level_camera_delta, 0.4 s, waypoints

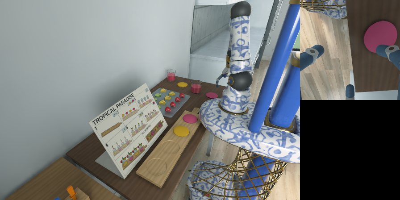R 545 588 1132, 1 100 0, -36 0 93, 99, tips 0 -58 147, 50 29 147, -50 29 146. Base. Camera 691, -2 52 85, 100 4 0

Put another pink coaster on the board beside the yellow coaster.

R428524528500437501499t500500500i500500500m499500500 B500500500
